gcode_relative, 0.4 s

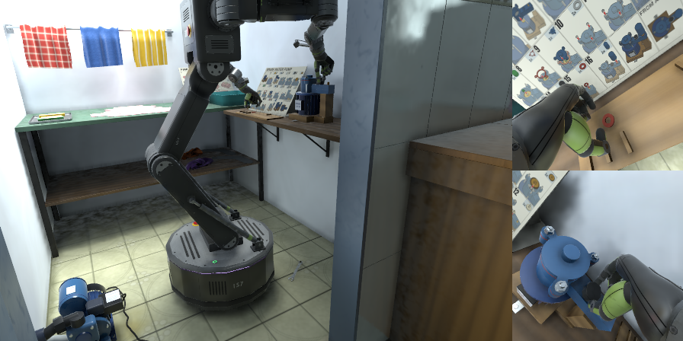R 562 25 958, 1 0 -100, 90 44 1, 16, tips 11 24 124, 15 66 125, 6 45 63, -10 43 56, -22 42 51. L 380 479 792, -1 1 -100, -99 -15 0, 23, tips 16 -21 106, 17 -73 107, 6 -44 74, -10 -41 66, -21 -39 60. Base. Camera -316 -1296 1027, 35 88 -32, 93 -38 -3

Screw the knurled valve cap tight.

T1 G91 G1 X-0.3 Y-1.1 Z-0.1 A0.0 B0.0 C0.0 S0.8
T1 M100 (index) -0.5 1.8 1.7
T2 G91 G1 X0.1 Y-0.3 Z0.2
